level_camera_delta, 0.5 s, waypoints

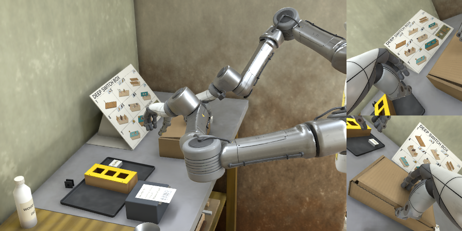R 65 801 1609, -7 100 2, -96 -7 28, 56, tips 13 14 134, 25 86 136, 7 87 136, -12 83 131. L -91 749 1464, -22 96 19, 67 29 -69, 24, tips 15 -30 134, 26 -71 136, 6 -70 136, -11 -70 131. Base. Camera 1803, -2 43 90, 100 4 0

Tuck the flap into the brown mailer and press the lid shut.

R502513500496500487498t500500500i500499499m500498499r500500500 L550504386512474519498t500499500i499500500m500500500r500500500
